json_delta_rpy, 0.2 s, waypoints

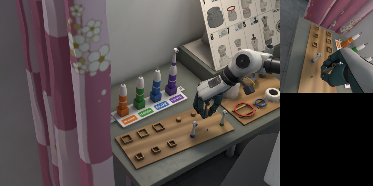R 363 -350 883, 0 0 -100, 76 65 0, 4, tips 15 37 124, 23 56 126, 5 56 126, -10 40 59, -21 40 54. Base. Camera -25 711 1930, 39 -64 -66, -84 -55 4

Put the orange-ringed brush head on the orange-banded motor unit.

{"arm": {"position": {"x": 25.3, "y": 6.7, "z": 43.7}, "rotation": {"roll": -0.1, "pitch": -0.2, "yaw": 0.8}, "grip": 0.00, "thumb": {"thumb_x": 1.2, "thumb_y": 11.9, "thumb_z": -3.8}, "index": {"index_x": -1.3, "index_y": -5.9, "index_z": -2.3}, "middle": {"middle_x": 0.2, "middle_y": -6.3, "middle_z": -2.7}, "ring": {"ring_x": -0.1, "ring_y": 0.5, "ring_z": -1.2}, "little": {"little_x": 0.1, "little_y": 0.7, "little_z": -1.2}}, "base": {"forward": -0.1, "left": -0.1, "turn_left": 0.0}}
